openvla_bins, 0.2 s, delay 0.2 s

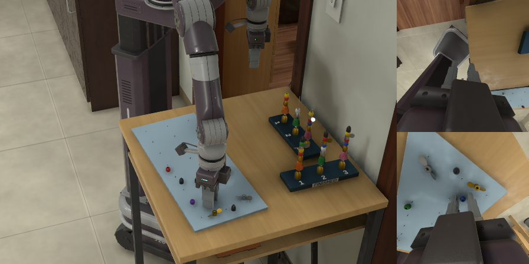R 31 177 1618, -1 80 60, -35 56 -75, 23. L 180 -230 2018, -1 79 61, 2 61 -79, 26. Camera 1937, 1 -80 -60

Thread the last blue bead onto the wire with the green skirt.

129 128 128 128 128 128 26 128 128 128 128 128 128 72
